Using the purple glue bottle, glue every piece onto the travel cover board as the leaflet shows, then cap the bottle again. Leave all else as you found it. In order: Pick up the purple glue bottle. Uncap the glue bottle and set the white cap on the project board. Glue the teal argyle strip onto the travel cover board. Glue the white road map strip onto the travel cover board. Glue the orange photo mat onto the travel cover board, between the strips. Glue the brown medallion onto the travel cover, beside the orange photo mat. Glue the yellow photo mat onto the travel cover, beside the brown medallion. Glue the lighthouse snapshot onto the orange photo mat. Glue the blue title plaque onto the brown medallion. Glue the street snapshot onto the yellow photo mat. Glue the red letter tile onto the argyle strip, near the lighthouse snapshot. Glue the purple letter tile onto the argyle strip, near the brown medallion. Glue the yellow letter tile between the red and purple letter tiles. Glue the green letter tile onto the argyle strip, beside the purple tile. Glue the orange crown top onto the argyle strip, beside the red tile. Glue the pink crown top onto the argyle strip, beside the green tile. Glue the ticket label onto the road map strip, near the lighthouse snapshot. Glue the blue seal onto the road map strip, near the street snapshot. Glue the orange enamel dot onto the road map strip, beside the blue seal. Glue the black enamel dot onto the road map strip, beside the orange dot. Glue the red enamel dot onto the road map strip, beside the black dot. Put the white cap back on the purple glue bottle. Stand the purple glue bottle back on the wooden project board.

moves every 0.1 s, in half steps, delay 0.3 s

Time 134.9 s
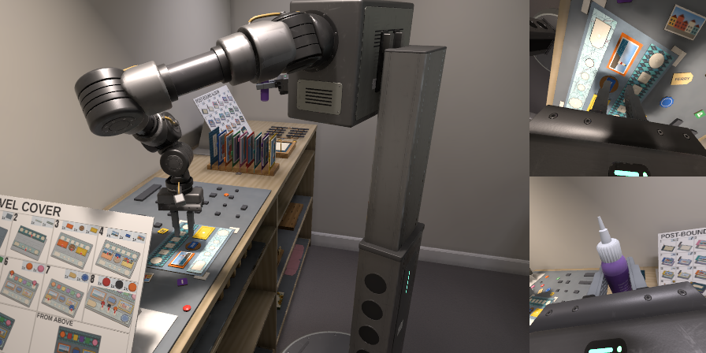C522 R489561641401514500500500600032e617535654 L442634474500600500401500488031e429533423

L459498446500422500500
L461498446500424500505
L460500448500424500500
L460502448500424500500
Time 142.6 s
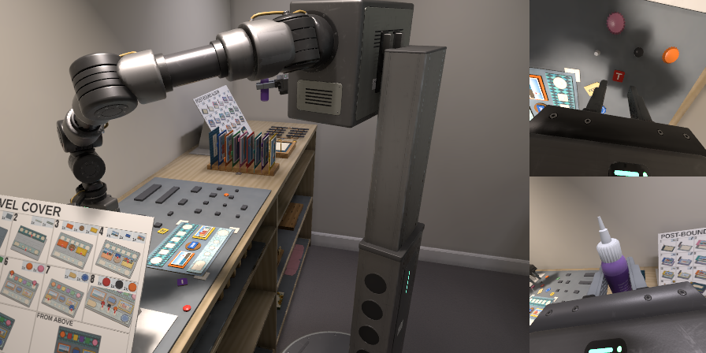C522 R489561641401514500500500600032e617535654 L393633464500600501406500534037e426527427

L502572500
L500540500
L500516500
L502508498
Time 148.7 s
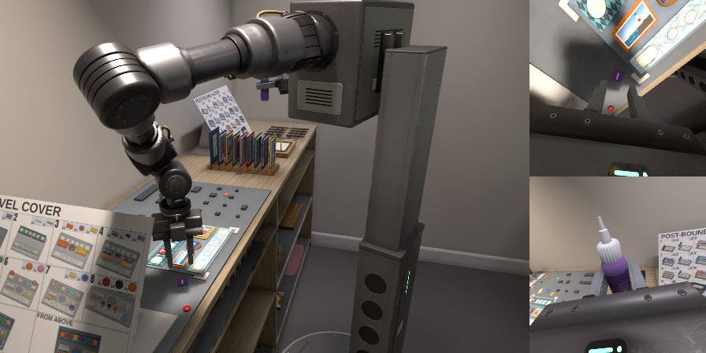C522 R489561641401514500500500600032e617535654 L449634442499600500596501526036e444522397

L500540498500500498500
L502576498
L502570500
L498538502
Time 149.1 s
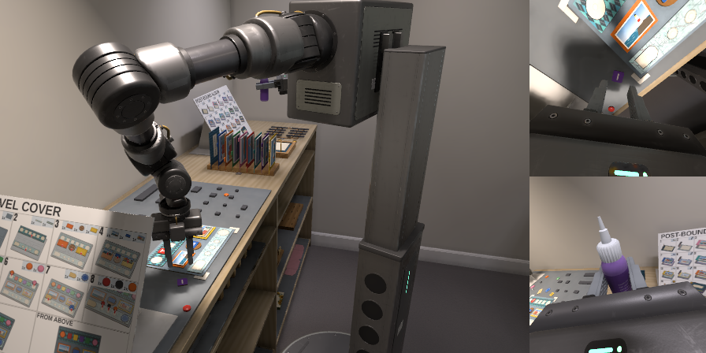C522 R488561641401514500500500600032e617535654 L448637443500600500596500526036e443523398

L498516502
L502506500
hold
hold
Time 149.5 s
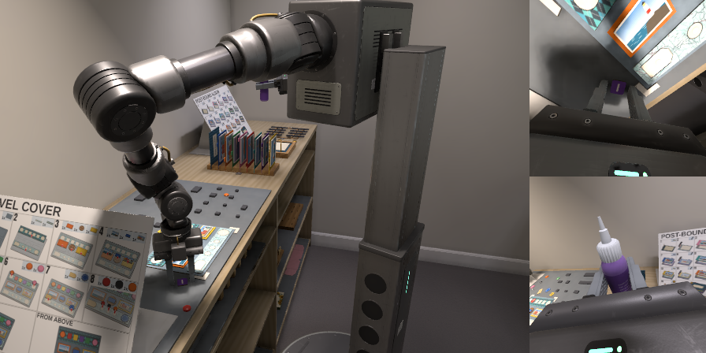C522 R488561641401514500500500600032e617535654 L448647443501600500596499526036e440529403

hold
L500500500500500500485
hold
hold
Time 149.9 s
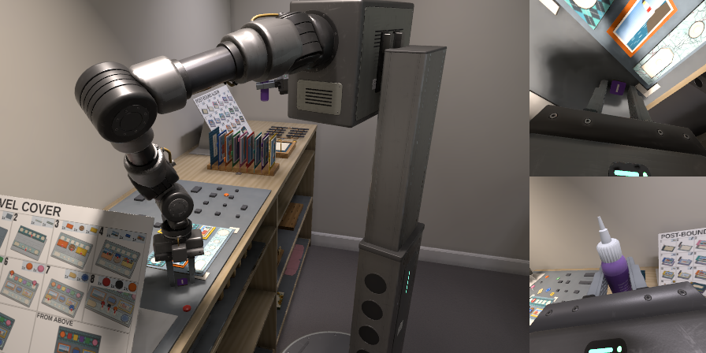C522 R488561641401514500500500600032e617535654 L449647443500600500596500526036e440529403

hold
L500500500500500500496
hold
hold
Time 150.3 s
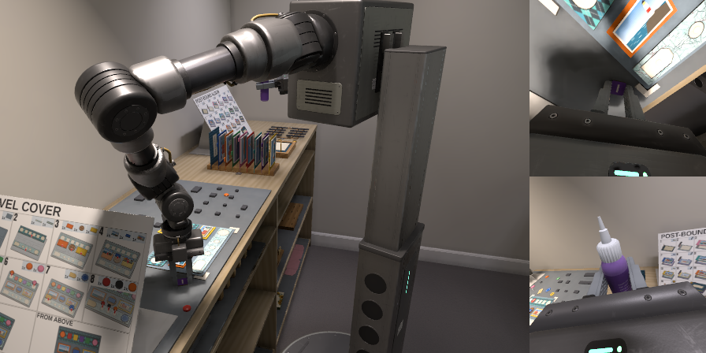C522 R488561641401514500500500600032e617535654 L449647443500600500596500526023e440529403

L497456510500498500500
L492418527500490500500
L481432563500462500500
L472470596498434498500
L464492619498422498500
L459500625498422500500
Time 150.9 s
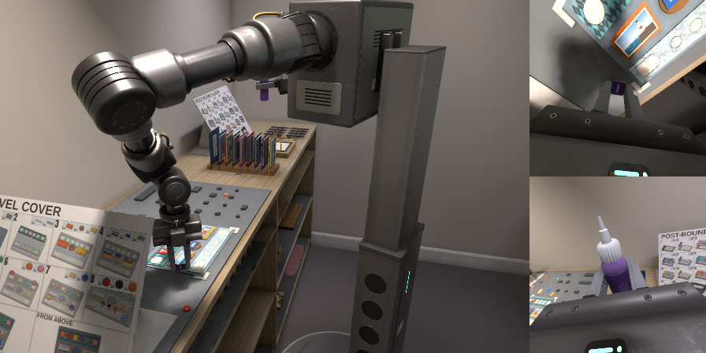C522 R489561641401514500500499600032e617535654 L447636449500600501593500538023e440525402

L461500625500420500500
L466502619500424500500
L474518596500438502500e471522598
L482534565500458502500
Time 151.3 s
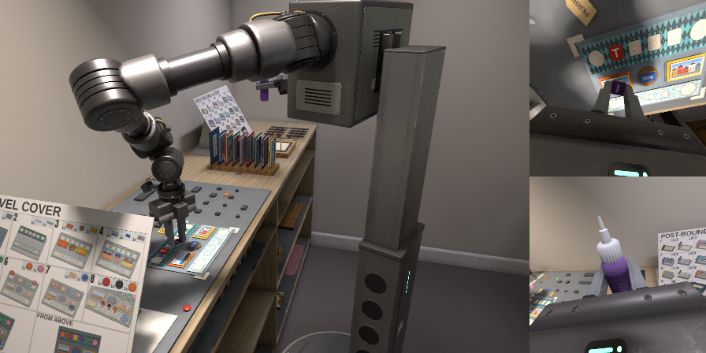C522 R488561641401514500500500600032e617535654 L438635475501600500557499582023e427530425

L489528535500478502500
L495512510500492500500
hold
hold
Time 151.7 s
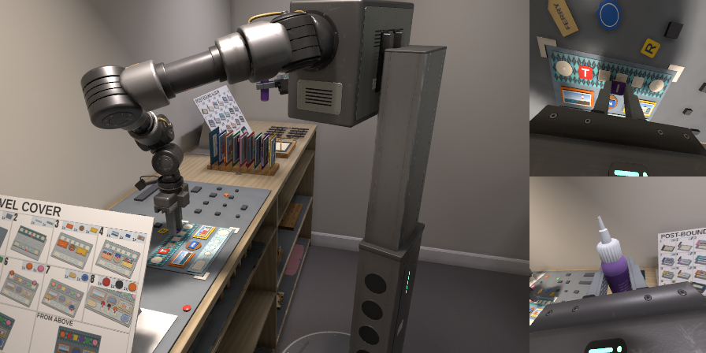C522 R488561641401514500500500600032e617535654 L434640491500600500526500596023e424535441

hold
hold
L500514502
L500528502
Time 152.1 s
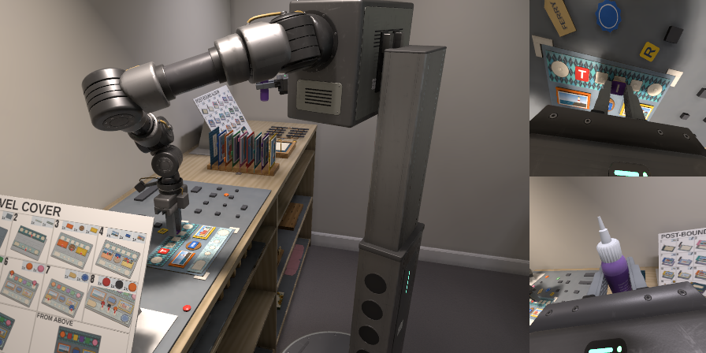C522 R488561641401514500500500600032e617535654 L434640490500600500526500597023e424536441

L500528502
L500518500
L500508500502500502500
L500504500502500502510
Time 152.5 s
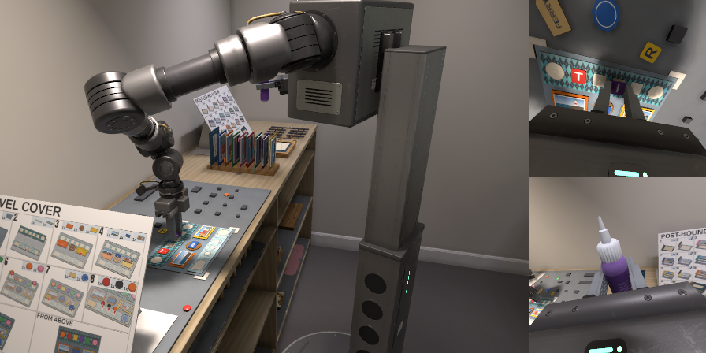C522 R488561641401514500500500600032e617535654 L434645491501600500526500597023e424538443

L502502500500500500507
hold
hold
hold
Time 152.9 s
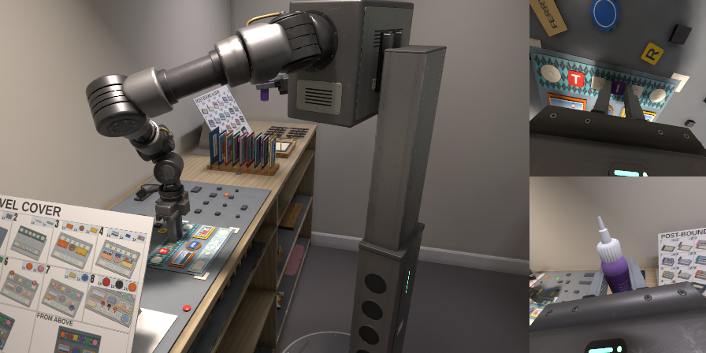C522 R488561641401514500500500600032e617535654 L434646491500600500526500597027e424539442

hold
L498466500
L494434503500502500500
L476436524500510500500
L458460545500520500508
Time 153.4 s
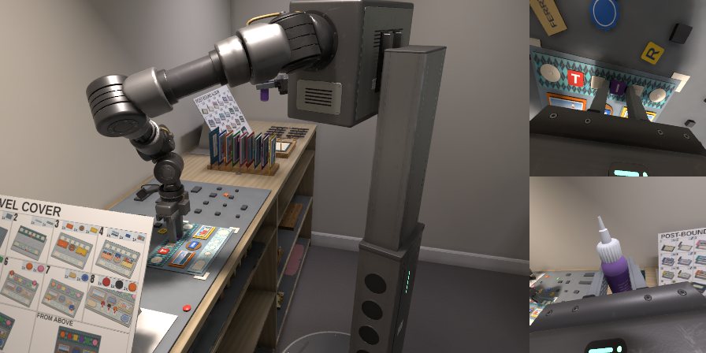C522 R488561641401514500500500600032e617535654 L434645491500600500526500597030e424538442

L441480559500526500500
L438494563500528500500e488488563
L460500541500518500500e492490545
Le497494516
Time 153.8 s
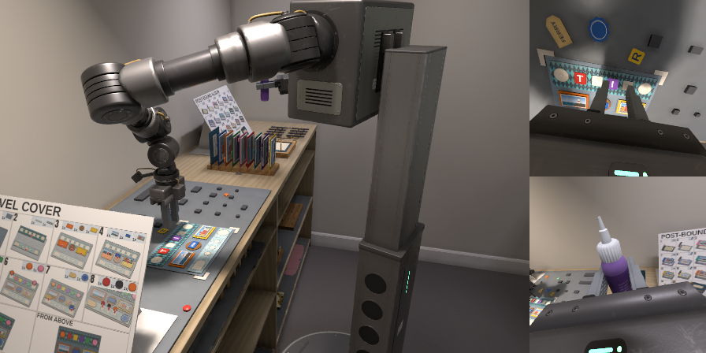C522 R489561641401514500500500600032e617535654 L428634497500600500535500594036e422532447

hold
hold
hold
hold
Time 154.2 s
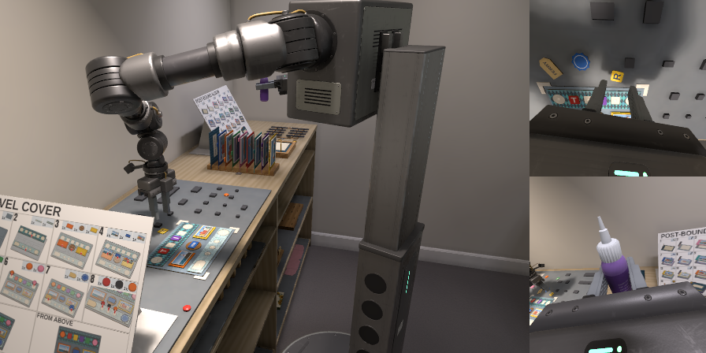C522 R488561641401514500500500600032e617535654 L421634504500600500545500589038e420530453

hold
hold
L500540500
L498578498
